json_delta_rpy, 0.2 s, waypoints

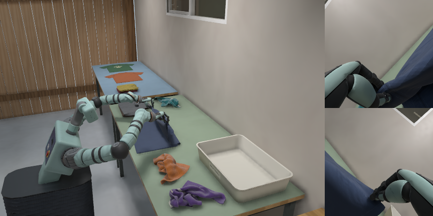R 751 -164 189, 54 11 -83, 82 17 55, 0, tips 10 45 103, 18 38 104, 0 48 107. L 817 263 122, 50 -1 -86, -86 2 -50, 2, tips 14 -22 104, 18 -38 104, 3 -36 104. Base. Camera 176 -1622 939, 33 86 -38, 93 -37 -3

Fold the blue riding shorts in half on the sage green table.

{"right": {"position": {"x": -34.0, "y": 2.5, "z": -23.5}, "rotation": {"roll": 0.5, "pitch": 0.0, "yaw": 2.5}, "thumb": {"thumb_x": 6.4, "thumb_y": 26.6, "thumb_z": -15.7}, "index": {"index_x": -2.4, "index_y": -17.7, "index_z": -10.1}, "middle": {"middle_x": 4.1, "middle_y": -14.2, "middle_z": -7.5}}, "left": {"position": {"x": -17.7, "y": 2.2, "z": -12.5}, "rotation": {"roll": 0.0, "pitch": -1.0, "yaw": -0.5}, "grip": 0.00, "thumb": {"thumb_x": 2.1, "thumb_y": -30.3, "thumb_z": -12.8}, "index": {"index_x": -3.5, "index_y": 18.2, "index_z": -11.0}, "middle": {"middle_x": 1.0, "middle_y": 8.2, "middle_z": -5.7}}, "base": {"forward": -0.1, "left": 0.0, "turn_left": 0.0}}
